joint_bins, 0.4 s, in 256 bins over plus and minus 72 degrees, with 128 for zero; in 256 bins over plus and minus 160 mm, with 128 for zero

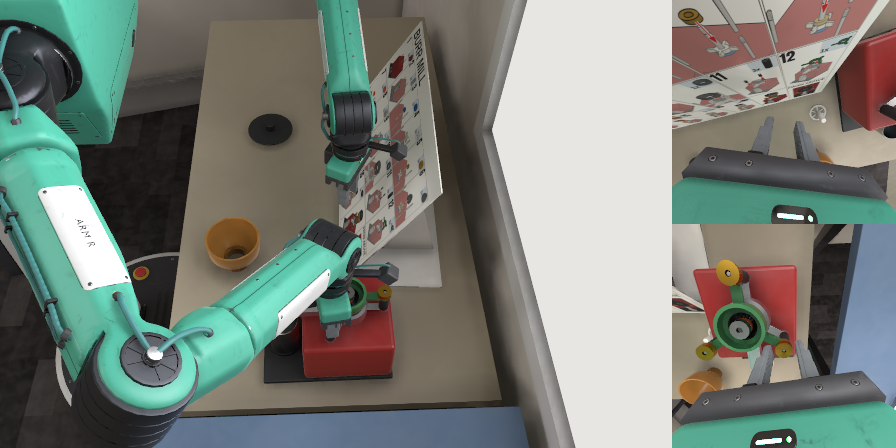R joints 80 62 -111 115 -109 65 49, 468 -327 930, 0 -1 -100, 15 -99 1, 33. L joints 80 11 -110 92 -101 69 -123, 511 -40 922, -1 -1 -100, -46 -89 1, 30. Torso joints 781. Base. Camera 457 -853 1887, 2 61 -79, 100 -3 0

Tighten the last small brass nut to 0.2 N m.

132 127 123 128 129 126 47 77 128 128 128 128 128 128 128 70 129 128 128 128
